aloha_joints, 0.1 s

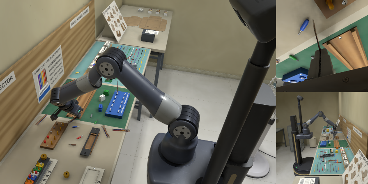R joints 7 62 65 -34 63 120, 579 -178 45, -15 -48 -86, 95 -31 1, 1. Torso joints 516. Base. Camera 175 737 922, 9 -80 -59, -98 -16 8
[0.127, 1.086, 1.141, -0.591, 1.097, 2.086, 0.01, 0.516, 0.000, 0.000, 0.000]

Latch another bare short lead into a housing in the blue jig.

[0.095, 0.946, 1.283, -0.593, 1.085, 2.078, 0.00, 0.516, 0.000, 0.000, 0.000]
